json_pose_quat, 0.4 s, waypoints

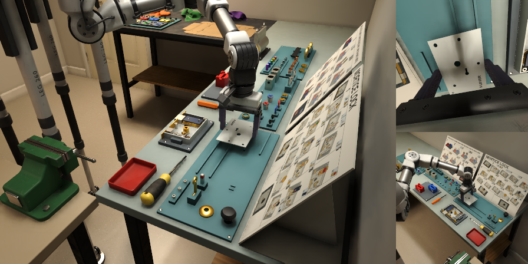R 759 -9 41, 1 0 -100, -100 2 -1, 90. Camera 967 -723 529, -36 75 -56, 91 42 -2
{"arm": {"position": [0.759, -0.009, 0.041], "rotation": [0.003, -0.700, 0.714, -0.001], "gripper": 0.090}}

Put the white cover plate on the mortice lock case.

{"arm": {"position": [0.656, -0.024, 0.051], "rotation": [0.001, -0.700, 0.714, -0.002], "gripper": 0.080}}
